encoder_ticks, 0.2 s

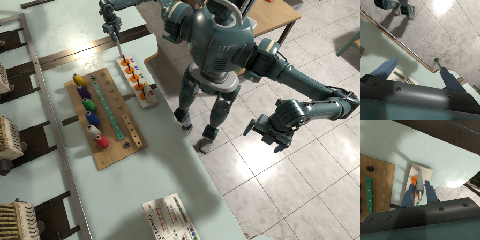R joints 100 135 -99 108 -97 90 61, 107 -616 180, 0 0 -100, -100 -4 0, 26. L joints 122 75 -95 111 108 -111 40, 363 359 386, 0 0 -100, 0 100 0, 110. Torso joints 474. Base. Camera 759 238 1068, -40 -23 -89, -54 84 3
3180,3584,921,3271,944,3070,2738,26,3436,2897,970,3316,3279,787,2502,110,474,0,0,2048

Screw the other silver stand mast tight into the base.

3165,3582,926,3271,953,3061,2410,26,3436,2897,970,3316,3280,786,2502,110,473,0,0,2048
